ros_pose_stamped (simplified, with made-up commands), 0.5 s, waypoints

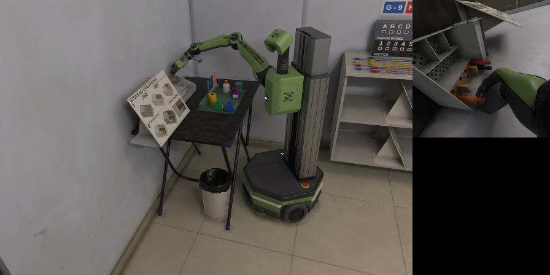R 611 -559 834, 57 -43 -70, 62 78 2, 11, tips 14 34 125, 24 60 126, 6 60 125, -10 43 56. Base. Camera 776 1610 1628, -14 -84 -53, -98 20 -6
pose: {position: {x: 0.6111, y: -0.5594, z: 0.8343}, orientation: {x: 0.309, y: 0.868, z: -0.118, w: 0.370}}
gripper: {position: 0.0113}
thumb: {thumb_x: 0.0140, thumb_y: 0.0336, thumb_z: 0.1247}
index: {index_x: 0.0237, index_y: 0.0599, index_z: 0.1256}
middle: {middle_x: 0.0063, middle_y: 0.0599, middle_z: 0.1255}
ring: {ring_x: -0.0099, ring_y: 0.0428, ring_z: 0.0556}
base: {forward: 0.0000, left: 0.0000, turn_left: 0.000}

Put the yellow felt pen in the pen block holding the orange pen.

pose: {position: {x: 0.6113, y: -0.5594, z: 0.8344}, orientation: {x: 0.309, y: 0.868, z: -0.117, w: 0.370}}
gripper: {position: 0.0226}
thumb: {thumb_x: 0.0150, thumb_y: 0.0280, thumb_z: 0.1247}
index: {index_x: 0.0237, index_y: 0.0659, index_z: 0.1256}
middle: {middle_x: 0.0063, middle_y: 0.0657, middle_z: 0.1254}
ring: {ring_x: -0.0099, ring_y: 0.0401, ring_z: 0.0646}
